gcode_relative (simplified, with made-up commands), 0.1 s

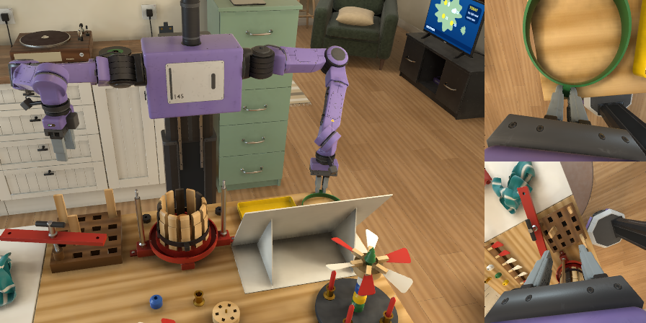R 422 -410 333, 0 0 -100, -96 28 0, 52. L 351 421 16, 10 -3 -99, -27 -96 0, 13. Base. Camera 1557 -207 1019, -80 22 -56, 24 97 3

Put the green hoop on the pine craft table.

T2 G91 G1 X0.4 Y0.0 Z-0.3 A0.1 B0.2 C0.0 S28.1
